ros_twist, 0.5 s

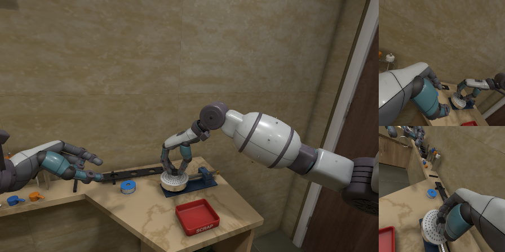R 619 -174 86, 1 0 -100, 82 58 1, 16, tips 22 41 152, 34 77 154, 7 76 153. L 577 93 194, -14 -86 -49, -98 18 -4, 29, tips 21 -24 153, 22 -92 154, 8 -54 93. Base. Camera 98 157 476, 76 -56 -33, -57 -82 6

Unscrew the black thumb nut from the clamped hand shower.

right_twist: {linear: {x: 0.004, y: -0.002, z: 0.001}, angular: {x: -0.01, y: -0.01, z: 1.69}}
right_gripper: {position: 0.002}
right_thumb: {thumb_x: -0.008, thumb_y: -0.033, thumb_z: 0.018}
right_index: {index_x: 0.004, index_y: 0.016, index_z: 0.006}
right_middle: {middle_x: 0.003, middle_y: 0.016, middle_z: 0.009}
left_twist: {linear: {x: 0.000, y: 0.000, z: 0.000}, angular: {x: 0.00, y: 0.00, z: 0.00}}
left_gripper: {position: 0.029}
left_thumb: {thumb_x: 0.000, thumb_y: 0.000, thumb_z: 0.000}
left_index: {index_x: 0.000, index_y: 0.000, index_z: 0.000}
left_middle: {middle_x: 0.000, middle_y: 0.000, middle_z: 0.000}
cmd_vel: {linear: {x: 0.000, y: 0.000}, angular: {z: 0.000}}
